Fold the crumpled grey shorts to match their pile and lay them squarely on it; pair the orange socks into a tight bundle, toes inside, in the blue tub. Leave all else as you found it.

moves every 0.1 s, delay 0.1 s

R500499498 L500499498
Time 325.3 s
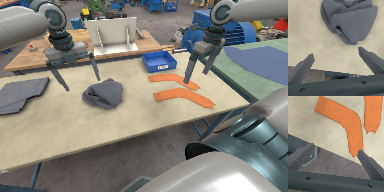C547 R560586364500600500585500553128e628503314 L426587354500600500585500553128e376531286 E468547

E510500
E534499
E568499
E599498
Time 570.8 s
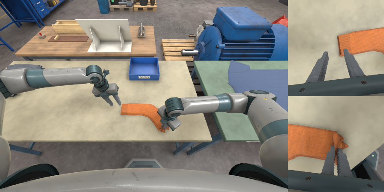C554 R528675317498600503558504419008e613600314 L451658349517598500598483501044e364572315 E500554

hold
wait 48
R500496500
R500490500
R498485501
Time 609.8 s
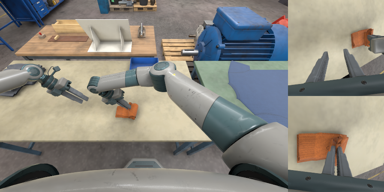C554 R472665346552586499586448499006e517580333 L406645348553585500585447499044e337563274 E500554

R494508498e489503494
R495509498
R496510498
R498510499
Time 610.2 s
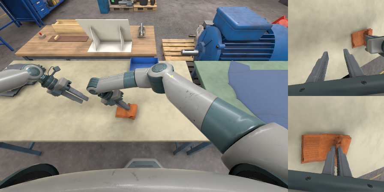C554 R470668346552586499586448499006e515581332 L406646348553585500585447499044e337563274 E500554

hold
hold
hold
hold
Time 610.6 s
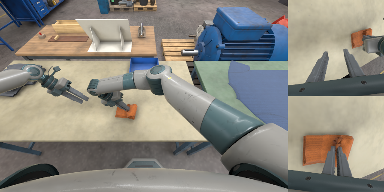C554 R470669346552586500586448499006e514582331 L406646348553585500585447499044e337563274 E500554

R503499499500500500504
R505498499500500500514
R505497499
R504496499
R500494499500500502500
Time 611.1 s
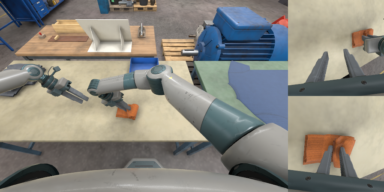C554 R471669346552586500586448499020e515582331 L406646348553585500585447499044e337563274 E500554

R496493499500500504500
R492490499500500505500
R489489499500500506500
R486489499500500506500
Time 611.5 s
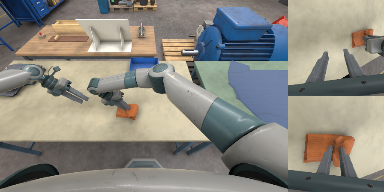C554 R468667346548588499588452499020e517581333 L406646348553585500585447499044e337563274 E500554

R485490499500500507507
R484493499500500509500
R485495499500500512511
R485497498500500514500
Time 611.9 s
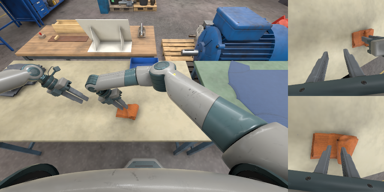C554 R464664346541591500591459499033e518579334 L406646348553585500585447499044e337563274 E500554

R486498498500500515506e518499508
R485499497500500515500 Le501498504
R485499497500500515505
R484499496500500515500
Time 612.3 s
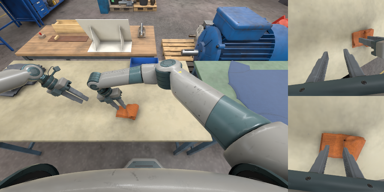C554 R459664345526597500597474499044e525579336 L406645348553585500585447499044e337562274 E500554

R486499497500500514500
R490499497500500511500
hold
hold
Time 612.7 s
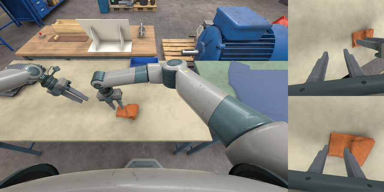C554 R454664345512599500599488499044e530580337 L406645348553585500585447499044e337562274 E500554

hold
hold
R499506500500501501497
R497513501500501502495
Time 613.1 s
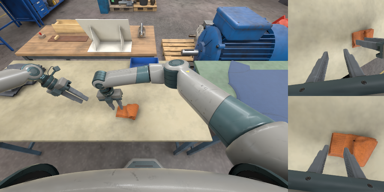C554 R454664345510599500599490499041e530581337 L406645348553585500585447499044e337562274 E500554

R496518501501502503500
R496518501501502503497
R497517500500502503500
R498515500500502503500
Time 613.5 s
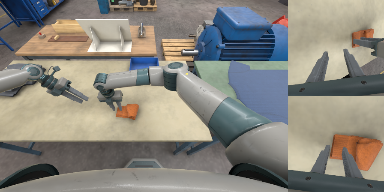C554 R452669345508600500600492497036e530585336 L406645348553585500585447499044e337562274 E500554

R499513500
R500511499
R500509499
R501507499
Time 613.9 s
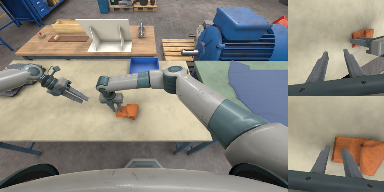C554 R452674345506600500600494496036e530588335 L406645348553585500585447499044e337562274 E500554

R501505499
hold
hold
R502503499500500501495
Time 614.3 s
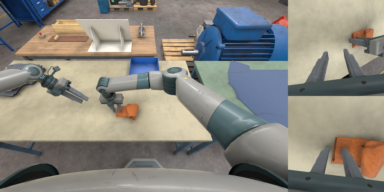C554 R452675346506600500600494496036e530588335 L406645348553585500585447499044e337562275 E500554

R503503499500500501489
R504503499
R505503499500500501495
R506503499
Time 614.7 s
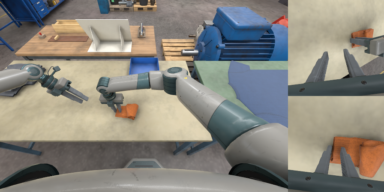C554 R452675346506600500600494496020e531588335 L406645348553585500585447499044e337562275 E500554

R506504499500500500494
R507503499e503499501
R506504499500500500495
R507504499
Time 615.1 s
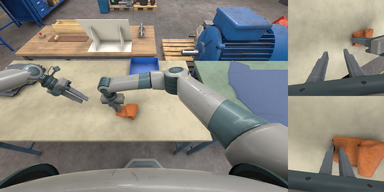C554 R454675346506600500600494496009e532587336 L406645348553585500585447499044e337562275 E500554

R506504499
R507504499
R507504498500500500491
hold
